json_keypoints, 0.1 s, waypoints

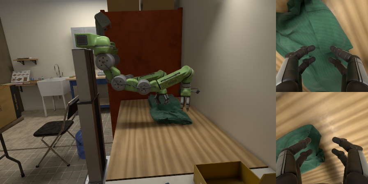R 628 -238 152, 0 -1 -100, -44 -90 1, 57, tips 19 -37 146, 18 36 146, -18 36 146, -18 -36 146. L 512 12 105, 2 -3 -100, -79 61 -3, 39, tips 18 28 146, 18 -26 146, -18 -26 146, -18 27 146. Base. Camera 245 -1193 533, 5 97 -25, 100 -6 -5
{"right": {"points": [628.0, -237.6, 272.3, 645.2, -203.8, 152.0, 611.0, -273.0, 152.5], "thumb": [18.6, -37.4, 146.4], "index": [18.4, 35.8, 146.2], "middle": [-18.4, 36.0, 146.2], "ring": [-18.4, -35.8, 146.3]}, "left": {"points": [509.9, 15.7, 224.8, 489.2, 30.2, 103.8, 535.6, -5.7, 105.8], "thumb": [18.2, 28.3, 145.8], "index": [18.4, -26.4, 145.6], "middle": [-18.4, -26.3, 145.7], "ring": [-18.4, 26.5, 145.5]}, "base": [0.0, 0.0, 0.000]}

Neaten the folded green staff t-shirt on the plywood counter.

{"right": {"points": [629.3, -233.1, 269.1, 645.9, -201.7, 149.0, 613.5, -266.0, 149.3], "thumb": [18.5, -34.4, 146.4], "index": [18.4, 31.8, 146.2], "middle": [-18.4, 32.0, 146.2], "ring": [-18.4, -31.8, 146.3]}, "left": {"points": [512.4, 17.2, 213.1, 490.3, 28.4, 92.6, 537.6, 1.5, 93.7], "thumb": [18.2, 25.3, 146.8], "index": [18.4, -24.4, 146.6], "middle": [-18.4, -24.3, 146.7], "ring": [-18.4, 24.5, 146.5]}, "base": [0.1, 0.1, 0.000]}
